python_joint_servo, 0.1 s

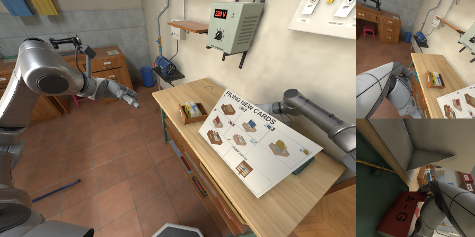R joints 54 53 -48 61 120 -53 -121, 807 -344 852, 68 14 -72, -21 98 0, 104, tips 8 -19 129, 25 119 131, 6 117 132, -11 115 131. L joints 32 63 6 130 -105 92 -74, 498 223 1120, 21 -75 -62, -80 -50 34, 104, tips 9 10 133, 25 -112 135, 6 -113 135, -11 -113 131. Torso joints 692. Base. Camera 136 13 1395, 71 11 -69, 15 -99 0
right.servo_j([0.950, 0.929, -0.845, 1.070, 2.094, -0.918, -2.110])
right.gripper.move(0.104)
right.move_thumb(0.008, -0.019, 0.129)
right.move_index(0.025, 0.119, 0.131)
right.move_middle(0.006, 0.117, 0.132)
right.move_ring(-0.011, 0.115, 0.131)
left.servo_j([0.556, 1.106, 0.107, 2.269, -1.836, 1.604, -1.288])
left.gripper.move(0.104)
left.move_thumb(0.009, 0.010, 0.133)
left.move_index(0.025, -0.112, 0.135)
left.move_middle(0.006, -0.113, 0.135)
left.move_ring(-0.011, -0.113, 0.131)
torso.move(0.692)
base.move(0.000, 0.000, 0.000)

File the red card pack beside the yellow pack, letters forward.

right.servo_j([0.950, 0.924, -0.840, 1.060, 2.099, -0.924, -2.115])
right.move_thumb(0.006, 0.006, 0.135)
right.move_index(0.024, 0.104, 0.136)
right.move_middle(0.006, 0.110, 0.133)
left.servo_j([0.558, 1.106, 0.105, 2.269, -1.836, 1.605, -1.288])
